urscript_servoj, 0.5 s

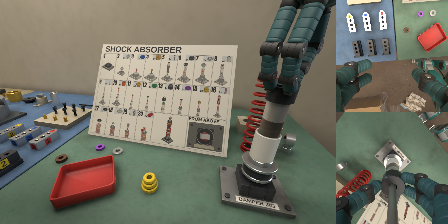R joints 111 44 -86 94 -75 82 106, 461 -44 228, 1 -1 -100, -83 55 -1, 29, tips 0 -23 145, 12 21 146, -12 24 146. L joints 69 119 -50 114 -65 90 -71, 316 464 308, 0 0 -100, 0 -100 0, 60, tips 0 39 145, 12 -38 146, -12 -38 146. Torso joints 473. Base. Head 22 25. Camera 193 34 278, 84 34 -42, 37 -93 0
servoj([1.9346, 0.7618, -1.4953, 1.6437, -1.3141, 1.4385, 1.8436]) # right
rq_move(197) # right
set_thumb([0.000, -0.023, 0.145]) # right
set_index([0.012, 0.021, 0.146]) # right
set_middle([-0.012, 0.024, 0.146]) # right
servoj([1.1976, 2.0767, -0.8692, 1.9907, -1.1290, 1.5747, -1.2416]) # left
rq_move(135) # left
set_thumb([0.000, 0.039, 0.145]) # left
set_index([0.012, -0.038, 0.146]) # left
set_middle([-0.012, -0.038, 0.146]) # left
set_torso([0.473])
set_base([0.000, 0.000, 0.0000])
set_head([0.3798, 0.4311])

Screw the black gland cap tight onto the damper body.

servoj([2.0138, 0.7664, -1.5948, 1.6500, -1.2507, 1.3692, 2.7571]) # right
rq_move(227) # right
set_thumb([0.000, -0.005, 0.138]) # right
set_index([0.012, 0.009, 0.142]) # right
set_middle([-0.012, 0.009, 0.142]) # right
servoj([1.2011, 2.0822, -0.8667, 1.9913, -1.1254, 1.5755, -1.2434]) # left
rq_move(134) # left
set_torso([0.472])
set_base([0.000, 0.000, 0.0001])
